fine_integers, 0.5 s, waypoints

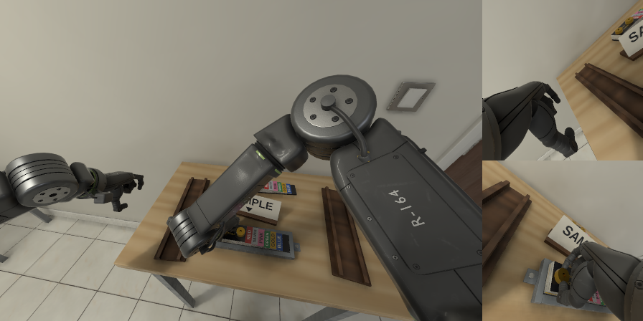R 379 46 39, 0 0 -100, 86 -50 0, 10, tips 6 24 91, 15 55 92, 6 37 53, -8 34 48, -18 31 46. L 430 297 133, 1 0 -100, -99 17 -1, 33, tips 13 -8 91, 13 -70 93, 6 -37 62, -9 -34 56, -18 -32 49. Base. Camera 138 0 506, 77 -2 -64, -2 -100 0
37935,4641,3883,27192,15656,-33,981,590,2361,9072,1484,5463,9187,558,3742,5256,-815,3424,4763,-1818,3129,4587,43000,29729,13320,-20209,23984,-70,3289,1304,-819,9128,1323,-7044,9273,556,-3692,6182,-855,-3356,5558,-1774,-3227,4945,0,0,0

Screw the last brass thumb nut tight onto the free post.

37944,4665,3914,27242,15575,-49,1321,477,2067,9096,1421,5734,9212,557,3748,5333,-832,3447,4820,-1786,3128,4612,42981,29755,13308,-20212,23985,-72,3312,1297,-804,9123,1326,-7041,9278,557,-3693,6192,-861,-3349,5560,-1711,-3234,4864,-7,7,-2
